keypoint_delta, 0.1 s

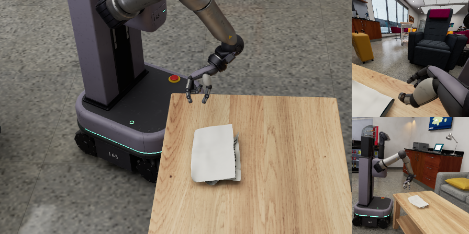R 11 1158 1366, -10 71 -70, -99 -3 12, 17, tips 13 19 104, 13 60 106, 5 36 62, -8 34 55. Camera 1699, -3 67 74, 100 5 0

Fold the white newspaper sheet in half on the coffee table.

R498533493505499498496499499t500500500i500500500m500500500r500500500
